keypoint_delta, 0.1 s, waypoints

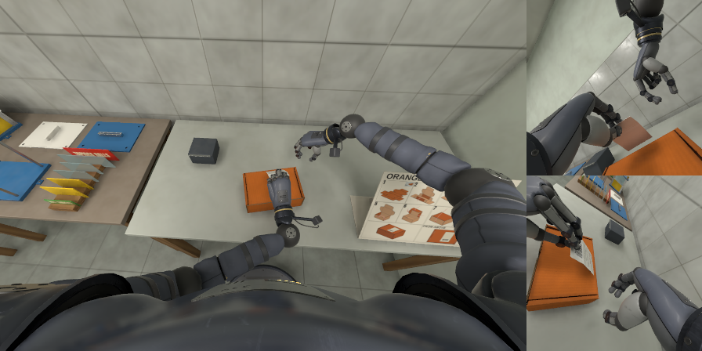R 172 596 463, 0 100 0, -90 0 44, 32, tips 15 23 124, 24 71 126, 6 70 126, -10 40 66, -21 39 59. L 61 589 367, -11 53 84, 6 85 -52, 0, tips 15 -40 124, 24 -51 125, 7 -51 125, -10 -43 56, -22 -42 51. Base. Head 0 58. Camera 766, 0 85 53, 100 0 0

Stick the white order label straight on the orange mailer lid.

R500500500496499502504499498t500500500i500500500m500500500r500500499l500500500 L501505501499502499498502499t501489496i498505498m499507496r500500500l501501501 B500500501 E499500
